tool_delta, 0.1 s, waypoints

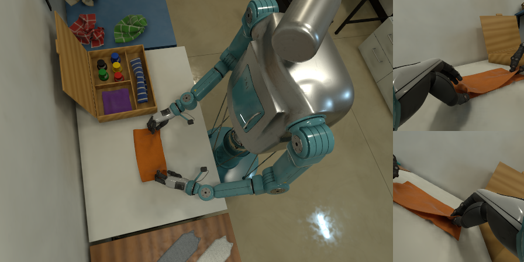R -53 1250 482, -39 82 -41, -84 -50 -20, 0, tips 14 40 125, 23 47 125, 4 48 125. L 8 1244 281, -47 70 55, 88 43 21, 38, tips 15 -20 124, 21 -73 125, 4 -73 125. Base. Camera 1275, 11 92 36, 99 -12 0

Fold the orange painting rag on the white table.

R500500500500499500500t504522491i497487494m501493496 L509506499505495502501t500501500i500499500m500499500 B500500500
